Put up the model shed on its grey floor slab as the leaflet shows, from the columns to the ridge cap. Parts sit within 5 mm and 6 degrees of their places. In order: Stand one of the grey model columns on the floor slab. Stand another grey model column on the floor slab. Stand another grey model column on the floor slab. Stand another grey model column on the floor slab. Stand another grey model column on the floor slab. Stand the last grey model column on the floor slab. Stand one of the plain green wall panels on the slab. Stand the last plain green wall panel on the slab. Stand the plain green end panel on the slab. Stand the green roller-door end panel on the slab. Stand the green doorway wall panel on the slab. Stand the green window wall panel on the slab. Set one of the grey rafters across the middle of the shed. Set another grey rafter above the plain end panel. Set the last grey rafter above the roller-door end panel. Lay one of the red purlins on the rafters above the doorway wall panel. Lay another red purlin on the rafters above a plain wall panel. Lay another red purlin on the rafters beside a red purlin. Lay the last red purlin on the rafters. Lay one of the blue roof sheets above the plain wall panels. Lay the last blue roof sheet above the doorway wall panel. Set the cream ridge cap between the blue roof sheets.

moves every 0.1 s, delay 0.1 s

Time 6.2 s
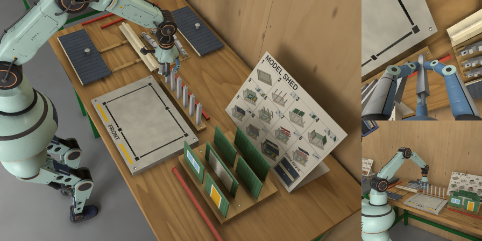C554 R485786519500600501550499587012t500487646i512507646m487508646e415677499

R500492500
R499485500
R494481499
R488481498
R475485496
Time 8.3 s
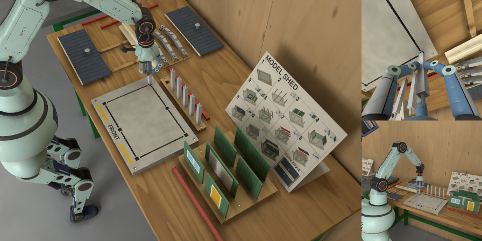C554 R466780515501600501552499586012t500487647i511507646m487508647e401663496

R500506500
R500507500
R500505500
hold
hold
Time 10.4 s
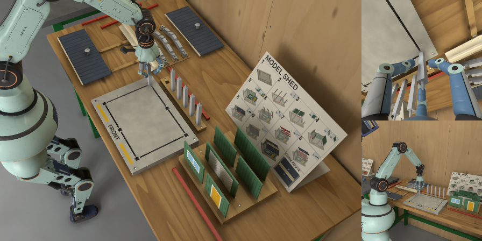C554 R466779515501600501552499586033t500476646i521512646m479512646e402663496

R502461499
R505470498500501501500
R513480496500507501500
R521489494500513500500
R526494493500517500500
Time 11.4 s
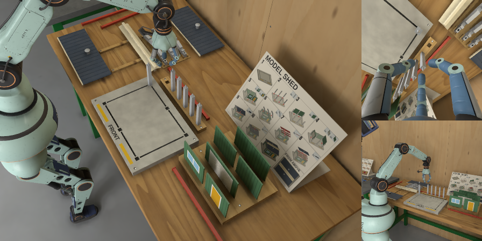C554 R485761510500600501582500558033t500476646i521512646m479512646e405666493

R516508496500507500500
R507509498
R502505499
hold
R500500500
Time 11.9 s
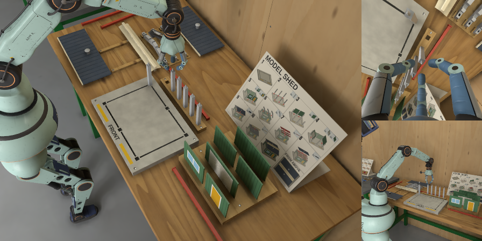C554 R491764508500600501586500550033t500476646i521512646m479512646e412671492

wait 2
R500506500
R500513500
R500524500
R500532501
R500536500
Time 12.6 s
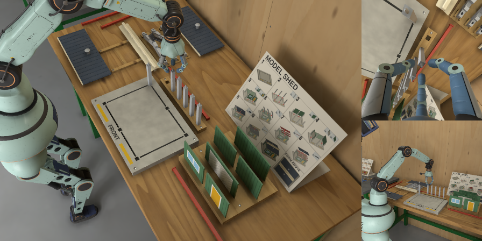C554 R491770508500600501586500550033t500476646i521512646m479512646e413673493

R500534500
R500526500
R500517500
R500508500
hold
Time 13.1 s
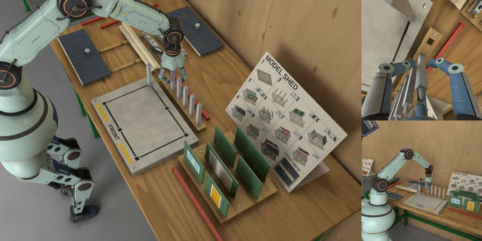C554 R491785508500600501586500550033t500476646i521512646m479512646e418679494

hold
Rt500504500i496498500m504498500
hold
Rt500504500i496498500m504498500
Rt500504500i496498500m504498500
Rt500504500i496498500m504498500
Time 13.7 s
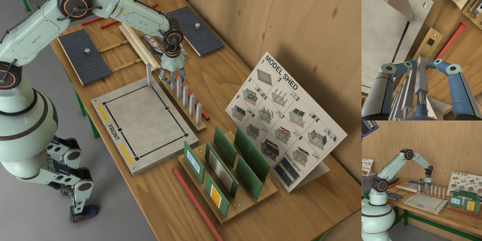C554 R491786508500600501586500550025t500480646i518510646m482510647e418679494

Rt500504500i496497500m504498500
Rt500504500i496497500m504497500
Rt500504500i496497500m504497500
Rt500501500i499499499m501499499
Rt500504498i494497496m506497496
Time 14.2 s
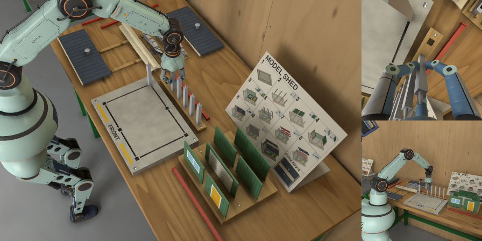C554 R491786508500600501586500550015t500485647i513508647m487507647e418679494

Rt500508495i489494493m511494493
Rt500510494i486492492m514493492
R500499500t500509495i487493493
R500493500
R500486500t500508496
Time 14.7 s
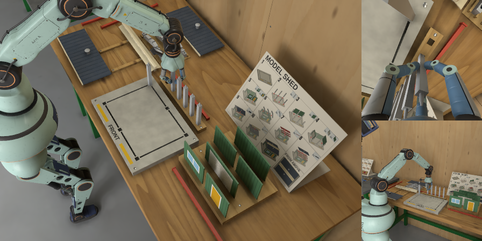C554 R491786508500600501586500550012t500487645i512507646m488507646e418679494

R500479500
R500474499
R499469497
R498466493
R497472486
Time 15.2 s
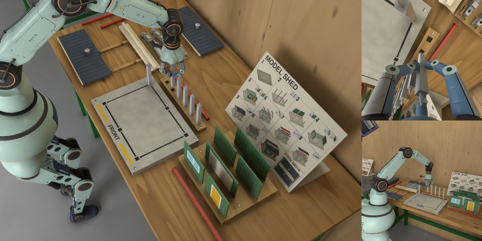C554 R491774508500600501586499550012t500487645i512507646m488507646e414674493

R495481479
R493494471
R492504464
R492514463
R492521465
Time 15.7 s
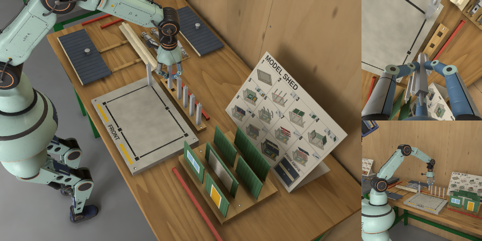C554 R488767495500600501586499550012t500487645i512507646m488507646e409668487

R494524475
R497522486
R499518494
R499512499
R500505500
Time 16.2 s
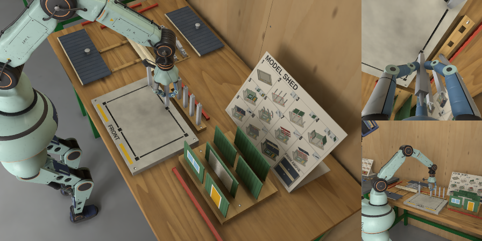C554 R485778483500600501586500550012t500487645i512507646m488507646e412670483

R500501500
hold
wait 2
R500503500
R500506501
R501506501
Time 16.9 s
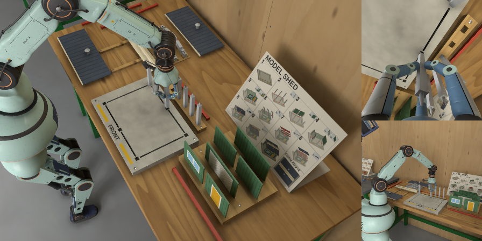C554 R485780483500600501586500550012t500487645i512507646m488507646e412671483

R501505500
R500506500
R499507500i486494493m514494493
R500505500
hold
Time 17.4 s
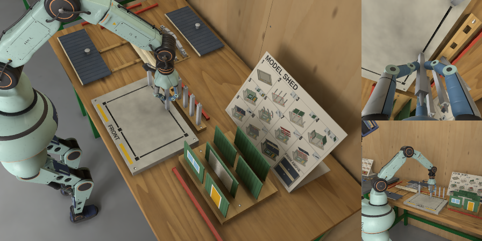C554 R486783484500600501586500550012t500487645i512507646m488507646e414672483

hold
hold
hold
R500505500
R500509500t500506498i489495495m511496495
R500507500t500502499i496498498m504498498
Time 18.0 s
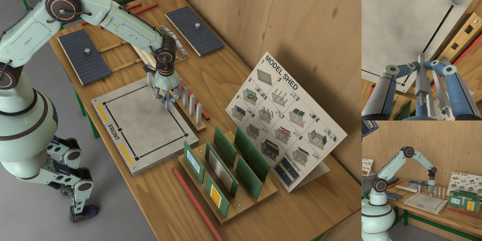C554 R486785483500600501586500550012t500487645i512507646m488507646e414673483

Rt500499500i501500500m499500500
Rt500497500i503502500m497502500
Rt500496500i504502500m496502500
hold
Rt500498500i502502500m497502500
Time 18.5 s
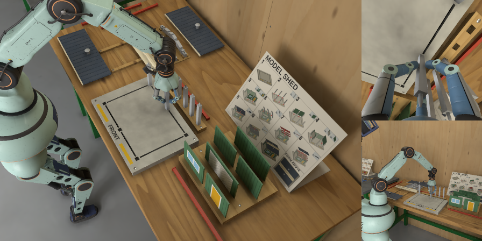C554 R486786483500600501586500550020t500483646i516509646m484509646e415673483

Rt500498500i502501500
R500498500t500495500i504503500m496503500
R500489500t500495501
R500478500
R500467500
R500461500t500499500
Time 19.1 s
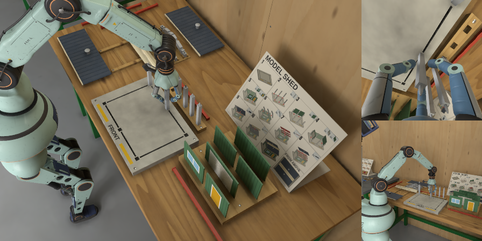C554 R486781483500600501586499550031t500477646i520512646m480512646e413671483

R501462500
R504468499
R515479495
R527487491
R538493488
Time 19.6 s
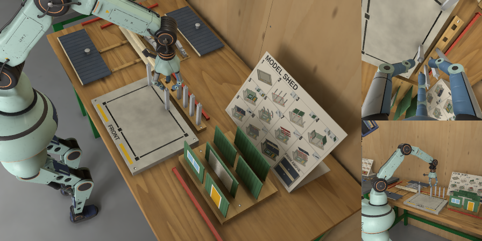C554 R488764483500600501586499550033t500476646i521512646m479512646e409667482

R543496486
R540500487
R532504490
R518508494
R507510498
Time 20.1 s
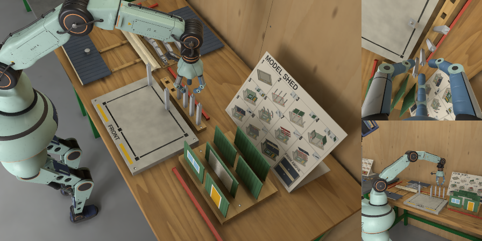C554 R508762477499600501586500550033t500476646i521512646m479512646e424684478

R502506500
hold
hold
hold
hold
R500506500
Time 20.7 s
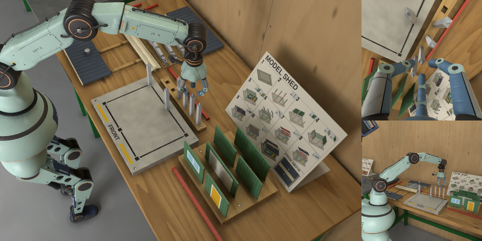C554 R510765476500600501586500550033t500476646i521512646m479512646e425686478

R500513500
R500523501
R500532501
R500536500
R500534499
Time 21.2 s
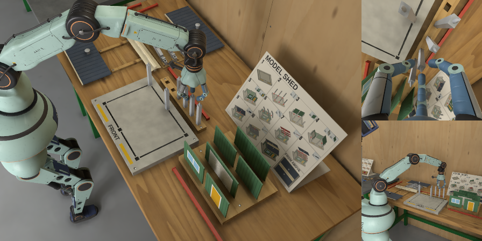C554 R510774476500600501586500550033t500476646i521512646m479512646e427689478

R500526500
R500518500
R500508500
hold
hold
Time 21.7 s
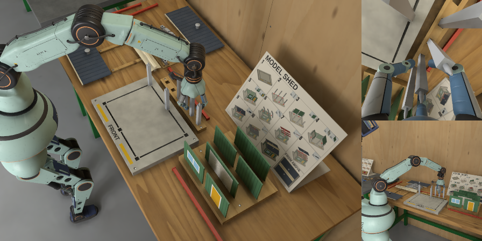C554 R510786476500600501586500550033t500476646i521512646m479512646e429693478

Rt500505500i497498500m503498500
R500500500500499500500
Rt500505500i497498500m503498500
Rt500505500i496498500m504498500
Rt500504500i497498500
Rt500505500i496498500m504498500
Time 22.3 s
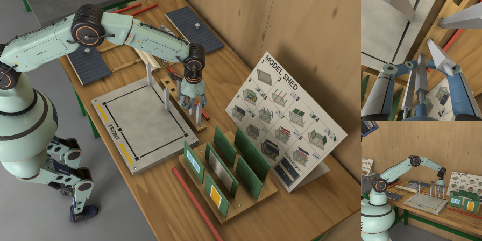C554 R510786476500600501586500551023t500482646i517510646m483510646e429693478

Rt500505500i496498500m504498500
Rt500505500i496498500m504498500
Rt500499500i501500500m502499500
Rt500503498i495497497m505497497
Rt500507496i490494494m510494494
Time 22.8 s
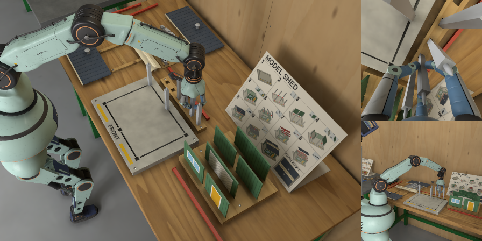C554 R510786476500600501586500551014t500487647i514508647m486508647e429693478

Rt500511494i486492492m513492492
R500499500t500510495i487493493m512493493
R500493500
R500486500
R500479500
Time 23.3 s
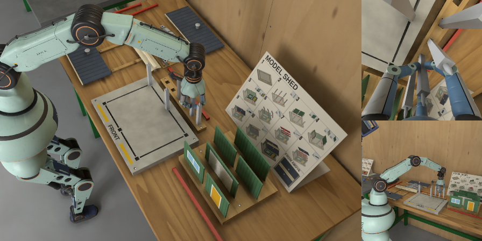C554 R510785476500600501586500551011t500489645i513507646m488507646e429692478

R500474499
R499468497
R498466493
R497471486
R495483479
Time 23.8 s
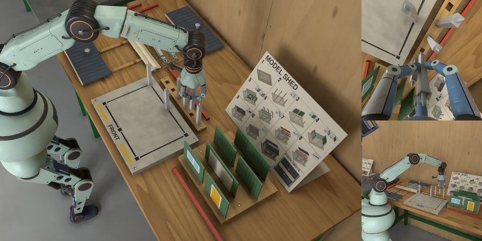C554 R510770475500600501586499551011t500489645i513507646m488507646e426687478

R493494470500501500500
R492505465
R492514462
R492521466
R494524476
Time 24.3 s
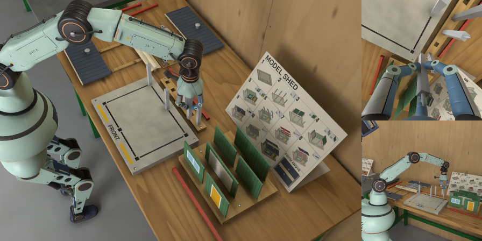C554 R506769459500600501586499550011t500489645i513507646m488507646e423684470

R496524485
R499517494
R500511498
R500505500
hold
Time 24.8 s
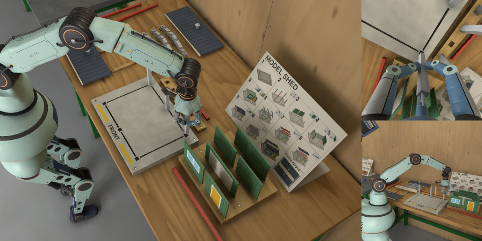C554 R505779451500600501586499550011t500489645i513507646m488507646e425687467

hold
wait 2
R499503500
R499505500
R499506500
R500505500
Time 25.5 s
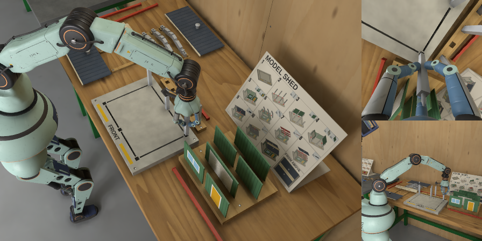C554 R505780451500600501586499550011t500489645i513507646m488507646e425687467

R500506500
R500507500
R500505500
Ri487494493m513494493
hold
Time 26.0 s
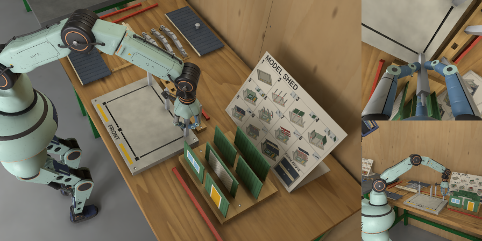C554 R505784451500600501586499550011t500489645i513507646m488507646e426688467

hold
hold
R500505500
R500509500t500506497i490496495m510495495
R500507500t500502499i497498499m503498499
Rt500499500i501500500m499501500
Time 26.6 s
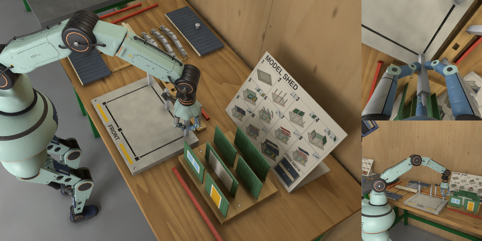C554 R505786451500600501586499550011t500489645i513508646m488507646e426689467

Rt500497500i503502500m497502500
Rt500495500i504503500m496503500
Rt500492500i505503500m495503500
Rt500494501i503502501m497502501
Rt500496501
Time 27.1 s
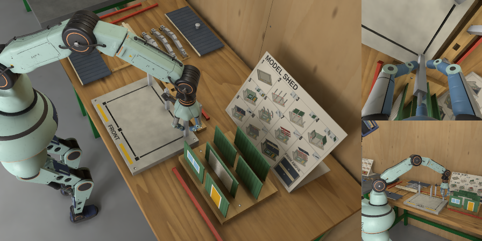C554 R505786451500600501586499550024t500481646i518510646m483510646e426689467

R500498500t500496501i503501501m497501501
R500490500t500496500i502501500m497501500
R500481500
R500470500
R500463500
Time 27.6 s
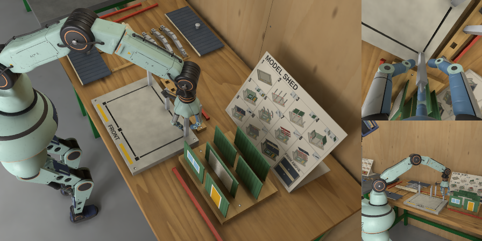C554 R505780451500600501586499550032t500476646i521512647m479512647e425687467

R500464500
R501467501
R505476507
R512482514
R519490521
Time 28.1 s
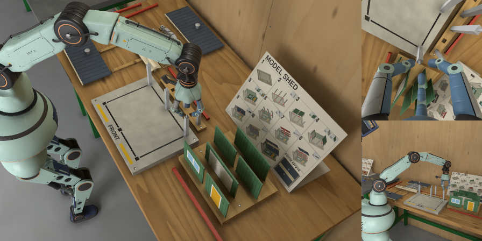C554 R506763453501600501586499550033t500476646i521512647m479512647e422682468

R524495526
R522501525
R517505521
R510508512
R504509504
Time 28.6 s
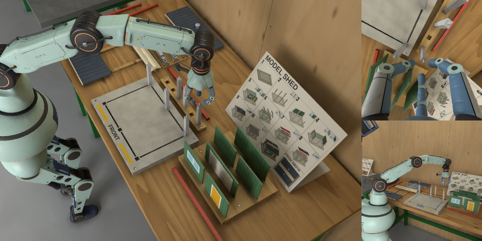C554 R516763465500600501586500551033t500476646i521512647m479512647e430694472

hold
hold
R500500500
hold
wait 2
R500506500
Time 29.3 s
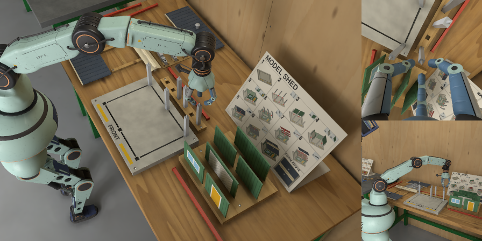C554 R517765465500600501586499550033t500476646i521512647m479512647e430696472

R500513500
R500523501500499500500
R500531501
R500535500
R500535500
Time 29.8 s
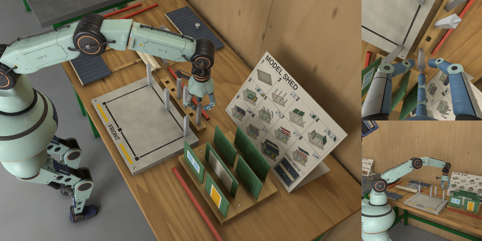C554 R517774466500600501586499551033t500476646i521512647m479512647e431698473

R500527500
R500517500
R500508500
hold
hold
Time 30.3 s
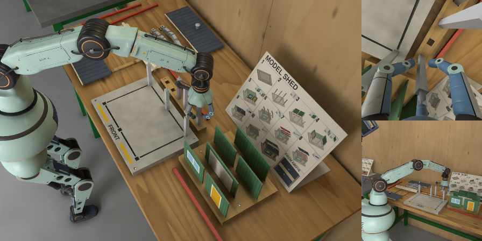C554 R517786466500600501586499551033t500476646i521512647m479512647e433701473

Rt500505500i496498500m505498500
hold
Rt500505500i496498500m505497500
Rt500505500i495497500m505497500
Rt500504500m504497500
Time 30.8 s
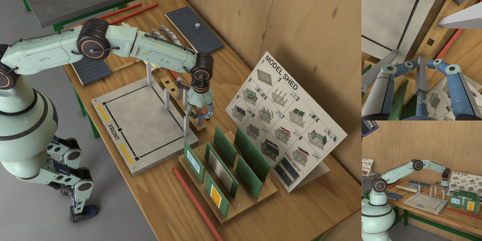C554 R517786466500600501586499551022t500481646i517510647m484510647e433701473

Rt500505500i495497500m505497500
Rt500505500i495497500m505497500
Rt500501500i498499499m502499499
Rt500504498i493496496m507496496
Rt500508495i488493492m512493492
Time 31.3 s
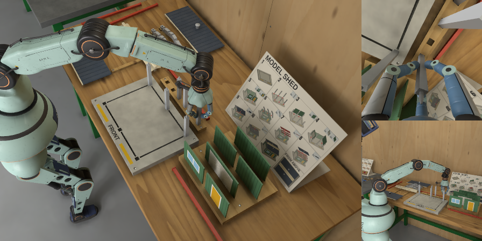C554 R517786466500600501586499551015t500485647i513508647m487508648e433701473

R500499500t500511494i486492491m514492491
R500493500t500510495i487493492
R499486500
R498479499
R496474498
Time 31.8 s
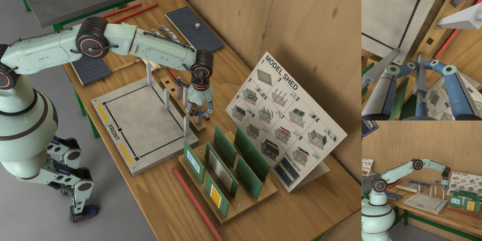C554 R517782466501600501586499551012t500486646i512507646m488506646e432700473

R490472497
R480474495
R469480492
R461488489
R455494486
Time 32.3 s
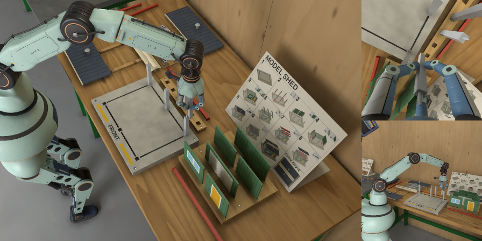C554 R506770462501600501586499551012t500486646i512507646m488506646e425685472

R452498483
R453501480
R455501475500501501500
R458501470
R462501466
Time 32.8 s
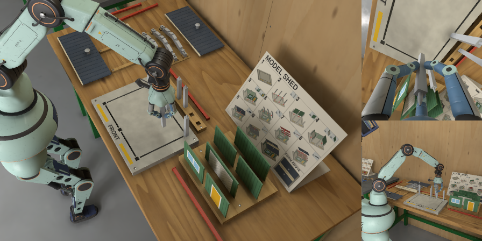C554 R481769451501600501586498550012t500486646i512507646m488506646e408667470

R465502462
R468503460
R472506461
R476510465
R482516474
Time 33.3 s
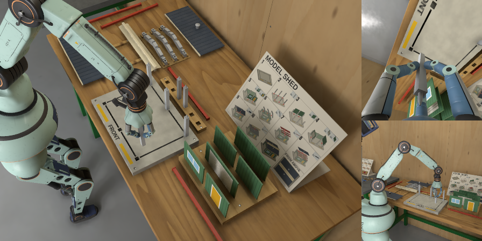C554 R464771431501600501586499550012t500486646i512507646m488506646e399661463

R489518484
R495516492
R498512497
hold
R500501501
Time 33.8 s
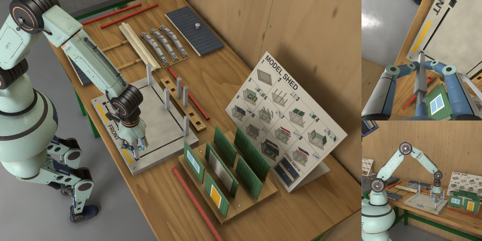C554 R459779424500600501586499550012t500486646i512507646m488506646e401663459

Rt500510495i487494493m513494493
hold
hold
R500503500
R499506500
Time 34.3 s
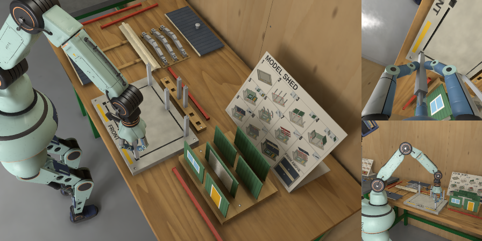C554 R459779425500600501586499550012t500486646i512507646m488507646e401663459

R499506500
R500505500
R500506500
R500507500
R500505500
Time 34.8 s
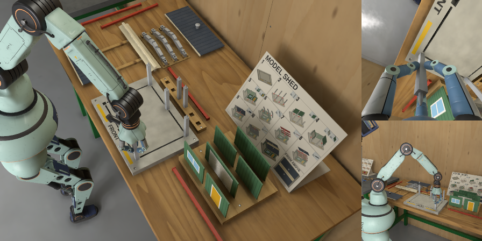C554 R459783425500600501586499550012t500486646i512507646m488507646e402664458

hold
hold
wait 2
R500505500
R500509500t500507496i490496495m510495495
R500507500t500502499i496499499m504498499
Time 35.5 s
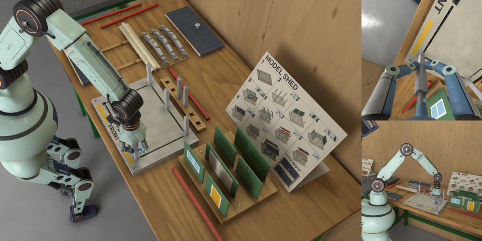C554 R459784425500600501586499550012t500486646i512507646m488507646e403665458

Rt500499500i501500500m499500500
Rt500497500i503501500m497501500
Rt500495500i504502500m496502500
Rt500494501i505503500m495503500
Ri503502500
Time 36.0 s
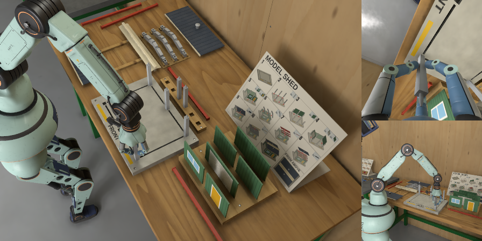C554 R459786425500600501586499550018t500483646i515508646m485508647e404666457

Rt500498500
R500498500t500497500i503502500m497502500
R500489500t500497500
R500477500
R500466500m499501500
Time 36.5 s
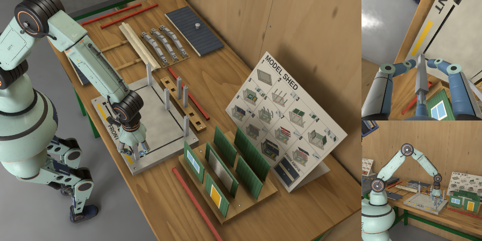C554 R459784425500600501586499550030t500477647i520511646m480511647e403665458

R500460500
R501463502
R503470505
R511480514
R519489525
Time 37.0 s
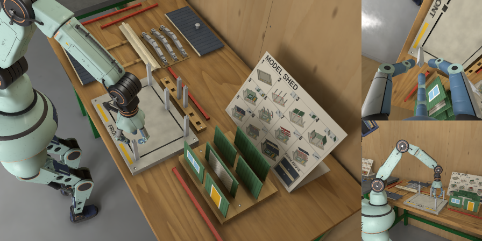C554 R460766426501600501586499550032t500476647i521512646m479512647e395658462

R526495536
R530497542
R533498545
R533498545
R532499545
